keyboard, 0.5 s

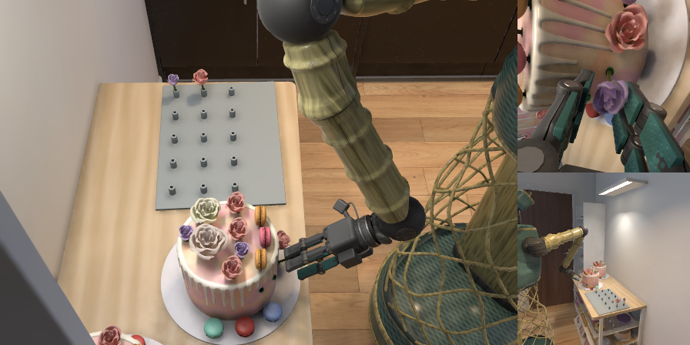R 81 1065 567, -80 59 -8, 59 80 1, 32. Camera 1169, 0 80 60, 100 0 0

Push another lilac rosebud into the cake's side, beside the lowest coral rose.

> d22 r16 w4 i1 e2 z4
